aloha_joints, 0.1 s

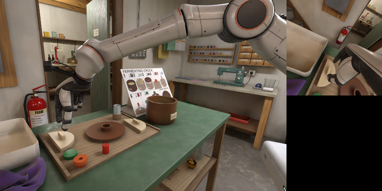R joints -12 50 60 -35 42 46, 895 155 90, 9 18 -98, 90 -43 0, 34, tips 22 28 177, 21 105 178, 9 61 105, -14 57 94, -30 56 84. Torso joints 461. Camera 418 526 341, 36 -90 -25, -92 -38 5
[-0.211, 0.881, 1.039, -0.603, 0.726, 0.795, 0.25, 0.022, 0.028, 0.177, 0.021, 0.105, 0.178, 0.009, 0.061, 0.105, -0.014, 0.057, 0.094, -0.030, 0.056, 0.084, 0.461]

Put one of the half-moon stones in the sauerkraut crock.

[-0.205, 0.881, 1.047, -0.581, 0.707, 0.787, 0.24, 0.022, 0.028, 0.177, 0.021, 0.105, 0.178, 0.009, 0.061, 0.105, -0.014, 0.057, 0.094, -0.030, 0.056, 0.084, 0.461]
